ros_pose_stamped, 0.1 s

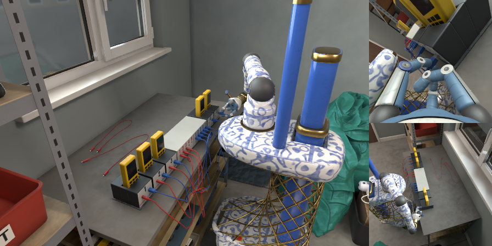R 327 -271 812, 40 90 -20, 15 -27 -95, 13, tips 0 -5 143, -18 -10 95, -8 15 147. Base. Camera -141 1097 1501, 42 -78 -47, -89 -46 -4
pose: {position: {x: 0.3266, y: -0.2712, z: 0.8123}, orientation: {x: -0.770, y: 0.064, z: -0.208, w: 0.599}}
gripper: {position: 0.0126}
thumb: {thumb_x: 0.0000, thumb_y: -0.0051, thumb_z: 0.1425}
index: {index_x: -0.0180, index_y: -0.0104, index_z: 0.0954}
middle: {middle_x: -0.0077, middle_y: 0.0152, middle_z: 0.1474}
base: {forward: 0.0000, left: 0.0000, turn_left: 0.000}

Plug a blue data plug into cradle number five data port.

pose: {position: {x: 0.3320, y: -0.2705, z: 0.8109}, orientation: {x: -0.772, y: 0.053, z: -0.221, w: 0.594}}
gripper: {position: 0.0137}
thumb: {thumb_x: 0.0000, thumb_y: 0.0135, thumb_z: 0.1291}
index: {index_x: -0.0182, index_y: -0.0104, index_z: 0.0957}
middle: {middle_x: 0.0030, middle_y: -0.0096, middle_z: 0.1361}
